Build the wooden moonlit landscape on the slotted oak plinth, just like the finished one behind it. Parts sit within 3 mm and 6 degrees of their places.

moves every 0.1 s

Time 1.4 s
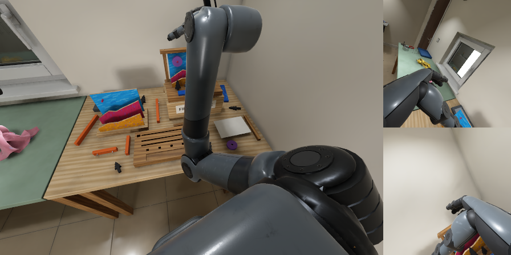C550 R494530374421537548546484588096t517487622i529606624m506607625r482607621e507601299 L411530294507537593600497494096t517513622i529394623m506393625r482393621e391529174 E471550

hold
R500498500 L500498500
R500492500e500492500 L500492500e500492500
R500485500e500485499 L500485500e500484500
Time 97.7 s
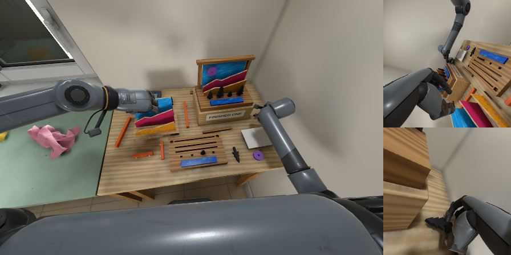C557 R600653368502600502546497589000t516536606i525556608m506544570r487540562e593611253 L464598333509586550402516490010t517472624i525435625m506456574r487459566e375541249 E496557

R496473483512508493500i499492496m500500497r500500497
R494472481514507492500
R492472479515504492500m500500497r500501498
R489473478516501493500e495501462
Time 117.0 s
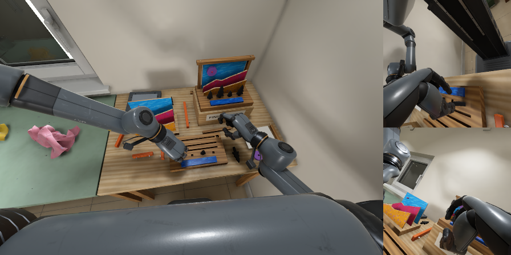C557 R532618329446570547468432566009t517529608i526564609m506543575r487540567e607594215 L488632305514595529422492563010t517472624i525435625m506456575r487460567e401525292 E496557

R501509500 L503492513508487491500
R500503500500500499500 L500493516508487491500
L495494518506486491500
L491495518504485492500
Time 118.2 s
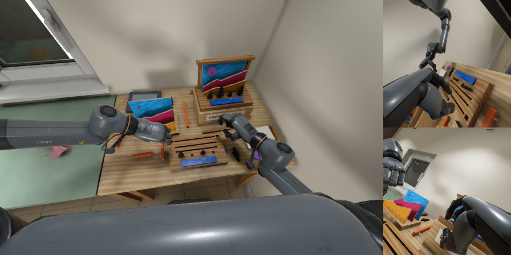C557 R533621330449572547465433565009t517529608i526564609m506543575r487540567e607595215 L475624315524593527404519518010t517472624i525435625m506456575r487460567e380536266 E496557

L483504512495508503500
L488508510497505503500
L494507505
hold
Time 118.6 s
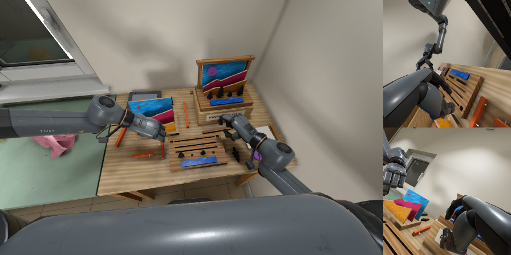C557 R533621329449572547465433565009t517529608i526564609m506543575r487540567e607595215 L468626319523596519405518526010t517472624i525435625m506456575r487460567e381536269 E496557

hold
hold
hold
B500500492
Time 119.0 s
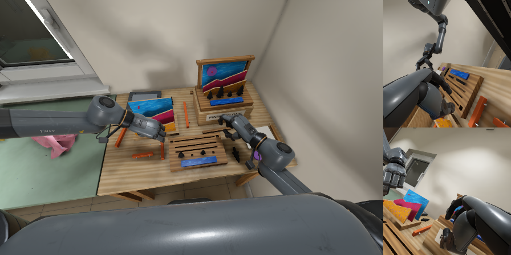C557 R533621330449572547465433565009t517529608i526564609m506543575r487540567e607595215 L468626319523596519405517526010t517472624i525435625m506456575r487460567e381536270 E496557

B500500477
R501500499 L501499500500501500500 B500500458
B500500444
L502500501 B500500436
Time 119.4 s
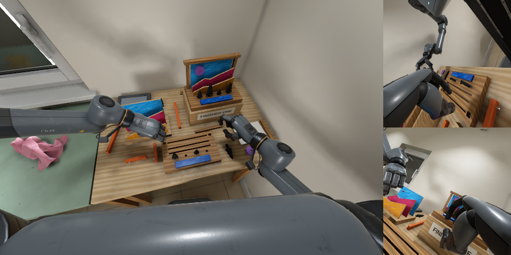C557 R533621329449572547465433565009t517529608i526564609m506543575r487540567e607595212 L468626319523595519405518526010t517472624i525435625m506456575r487460567e383536273 E496557

R501500500 B500500437
B500500444
B500500458
B500500475
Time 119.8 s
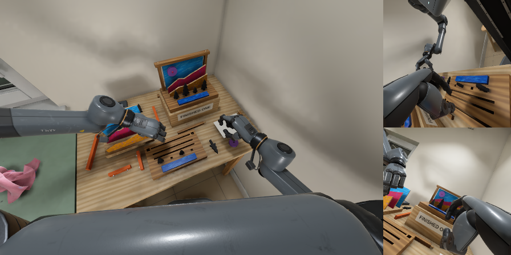C557 R533621329449572547465433565009t517529608i526564609m506543575r487540567e607595215 L468626319523596519405517526010t517472624i525435625m506456575r487460567e382536270 E496557

R499500500
R498500500 L498500499
hold
hold
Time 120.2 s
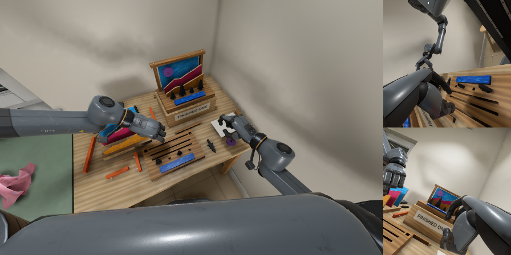C557 R533621329449572547465433565009t517529608i526564609m506543575r487540567e607595215 L468626319523596519405517526010t517472624i525435625m506456575r487460567e382536270 E496557

hold
hold
Lt500501500i500499500
Lt500508501i501491502
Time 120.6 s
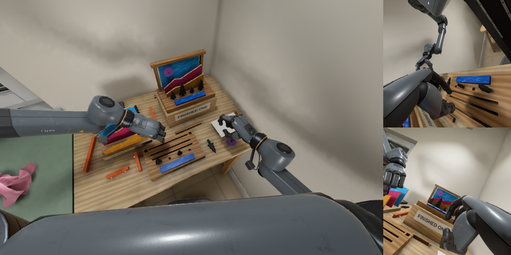C557 R533621329449572547465433565009t517529608i526564609m506543575r487540567e607595215 L468626319523596519405517526010t517472624i525435625m506456575r487460567e382536270 E496557

Lt499521502i502476502
Lt500532500i503466500
Lt500533497i503470497
Li502482496
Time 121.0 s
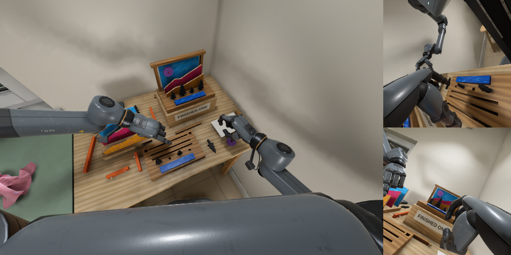C557 R533621329449572547465433565009t517529608i526564609m506543575r487540567e607595215 L468626319523596519405517526062t517506624i528399625m506456575r487460567e381536270 E496557

hold
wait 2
Ri500500501
Rt500496505i500507509
Rt500483514i502522516
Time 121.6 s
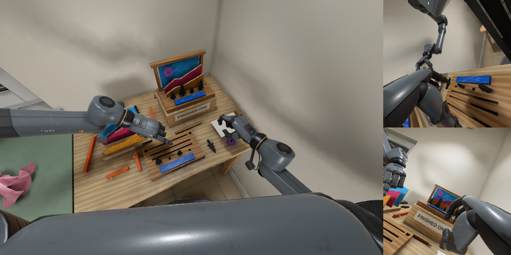C557 R533621329449572547465433565013t517526611i526568615m506543575r487540567e607595215 L468626319523596519405517526070t516512622i529397624m506456575r487460567e381536270 E496557

Rt500471515i503535513
Rt500468509i503531505
Rt500475502i501517500
Ri501508499
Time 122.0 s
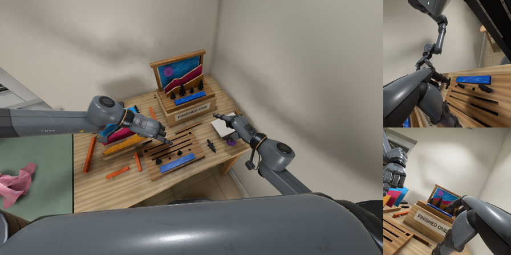C557 R533621329449572547465433565065t517492623i529603624m506543575r487540567e607595215 L468626319523596519405517526070t516512622i529397624m506456575r487460567e382536270 E496557

Rt500493498
Rt500497499
L500498500t501498501i500503501
L500491500t500492502i499508501
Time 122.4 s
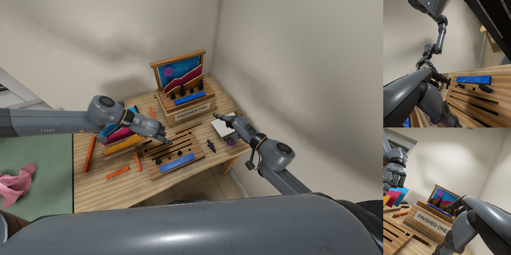C557 R533621329449572547465433565070t517487622i529604624m506543575r487540567e607595215 L468625319523596519405517526068t517512622i529398625m506456575r487460567e382536269 E496557

L499483501499499500500t500489501i499511500
L498473502498497501500t500487501i499510499
L497466504498497501500i499509494
L494463508497496501500i499511487
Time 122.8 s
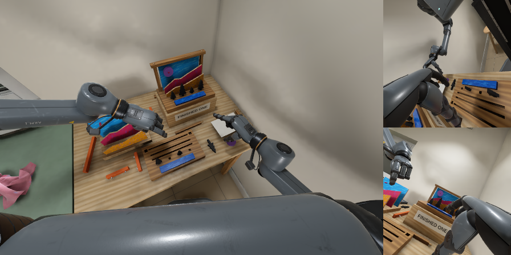C557 R533621329449572547465433565070t517487622i529604624m506543575r487540567e607595215 L467613320521596517404517522046t517497626i527413622m506456575r487460567e381530266 E496557

L490463513496494501500i499512485
L486466518495492502500t500499496i500510489
L482471522494491502500t500495492i499510496
L479478528493490502500t500489484i499510499
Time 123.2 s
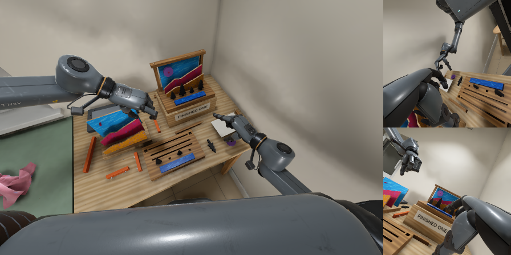C557 R533621329449572547465433565070t517487622i529604624m506543575r487540567e607595215 L459599329517598512402516509034t517492620i526428609m506456575r487460567e381525262 E496557

L476486531493489502500t500490486i499511500
L475496532493489502500t500491491i500505500
L474503533493489503500t500490497i500505500e507497515
L474510532493489503500t500489499e509499519
